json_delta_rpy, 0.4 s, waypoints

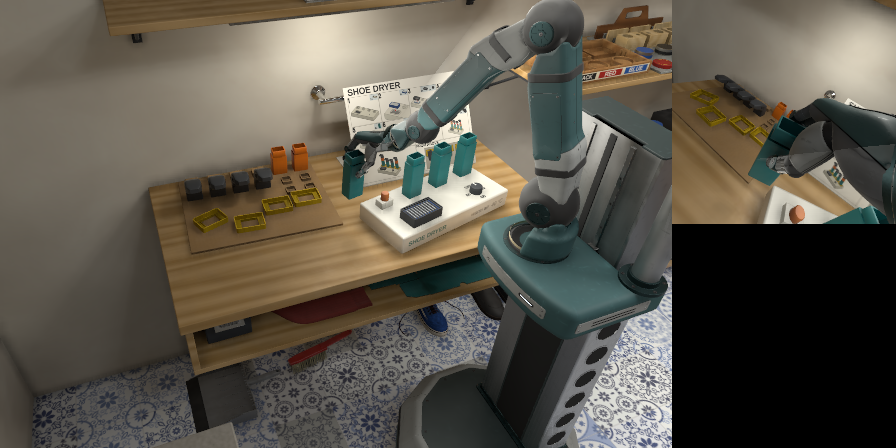R 307 -410 1003, 33 -14 -93, 17 -96 20, 30, tips 15 24 124, 24 70 125, 6 70 125. Base. Camera 796 666 1751, -30 -73 -62, -93 37 1

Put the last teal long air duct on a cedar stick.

{"arm": {"position": {"x": 0.6, "y": 0.0, "z": -0.1}, "rotation": {"roll": 0.0, "pitch": 0.1, "yaw": 0.0}, "grip": 0.16, "thumb": {"thumb_x": 2.9, "thumb_y": 29.9, "thumb_z": -10.1}, "index": {"index_x": -1.8, "index_y": -15.3, "index_z": -4.1}, "middle": {"middle_x": -0.6, "middle_y": -14.4, "middle_z": -5.1}}, "base": {"forward": -81.8, "left": 0.0, "turn_left": 0.1}}
